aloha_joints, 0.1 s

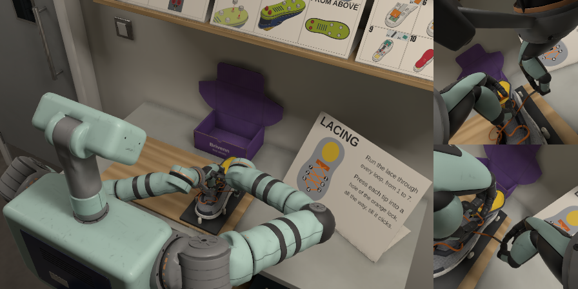R joints 68 44 -79 99 65 -72 105, 504 -81 108, -9 17 -98, 100 0 -10, 0, tips 14 33 90, 16 44 92, 6 38 55. L joints 36 15 -48 103 17 -88 98, 498 -19 132, 33 -26 -91, -94 -8 -32, 4, tips 14 -28 91, 15 -51 92, 5 -37 62. Torso joints 357. Base. Camera -366 -492 1150, 66 37 -65, 49 -87 0
[0.626, 0.259, -0.838, 1.797, 0.301, -1.536, 1.706, 0.05, 0.014, -0.028, 0.091, 0.015, -0.051, 0.092, 0.005, -0.037, 0.062, 1.190, 0.770, -1.372, 1.734, 1.128, -1.258, 1.828, 0.00, 0.014, 0.033, 0.090, 0.016, 0.044, 0.092, 0.006, 0.038, 0.055, 0.357, 0.000, 0.000, 0.000]

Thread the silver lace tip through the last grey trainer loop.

[0.650, 0.249, -0.839, 1.782, 0.314, -1.535, 1.723, 0.05, 0.015, -0.028, 0.091, 0.015, -0.051, 0.092, 0.005, -0.037, 0.062, 1.242, 0.780, -1.364, 1.698, 1.265, -1.290, 1.770, 0.00, 0.015, 0.035, 0.089, 0.016, 0.042, 0.090, 0.005, 0.038, 0.056, 0.358, 0.000, 0.000, 0.000]
